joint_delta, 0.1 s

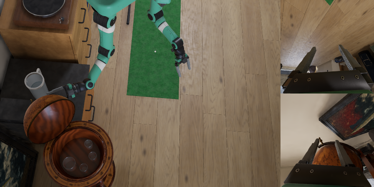R joints 71 -4 75 48 41 -89, 25 -643 273, -19 -97 17, 68 -25 -69, 55. L joints 0 -8 87 0 -50 0, 330 200 50, 48 0 -88, 0 100 0, 80. Torso joints 152. Base. Camera 919 -827 2093, -29 30 -91, 65 76 4

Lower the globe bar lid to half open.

R552559406333545555500 L499500500499500501500 B500500500
